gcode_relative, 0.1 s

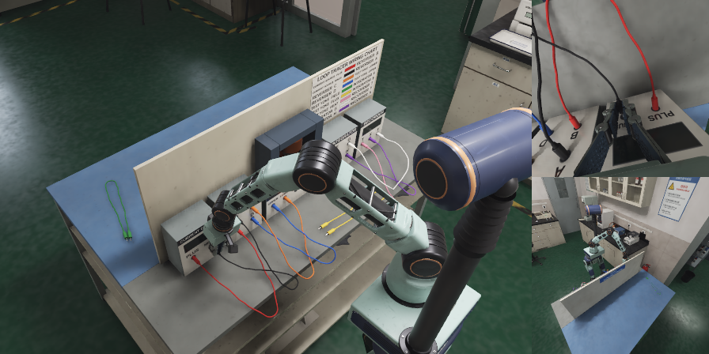R 563 241 906, 28 -1 -96, 3 100 0, 11. Base. Camera -182 735 2096, 52 -49 -70, -69 -72 0

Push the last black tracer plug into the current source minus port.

G91 G1 X4.3 Y0.1 Z0.3 A0.0 B0.0 C0.0 S0.2
